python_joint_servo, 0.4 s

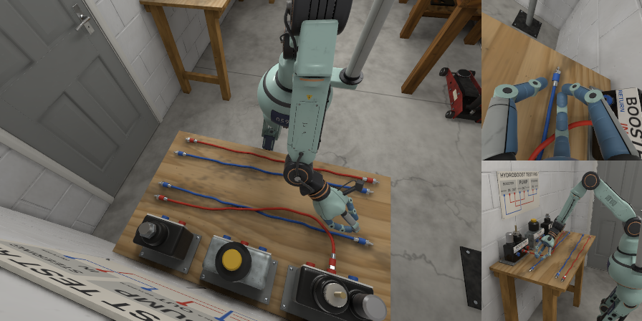R joints -10 38 111 -85 -43 113, 514 262 955, 25 73 -63, 97 -21 15, 18, tips 0 -34 146, 8 4 147, -7 5 147. Torso joints 312. Base. Camera 740 57 1631, -45 -22 -86, -29 95 -8
arm.servo_j([-0.166, 0.666, 1.939, -1.487, -0.742, 1.971])
arm.gripper.move(0.018)
arm.move_thumb(0.000, -0.034, 0.146)
arm.move_index(0.008, 0.004, 0.147)
arm.move_middle(-0.007, 0.005, 0.147)
torso.move(0.312)
base.move(0.000, 0.000, 0.000)

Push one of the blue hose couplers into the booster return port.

arm.servo_j([-0.169, 0.729, 1.873, -1.599, -0.765, 2.003])
arm.move_index(0.007, 0.004, 0.147)
arm.move_middle(-0.007, 0.004, 0.146)
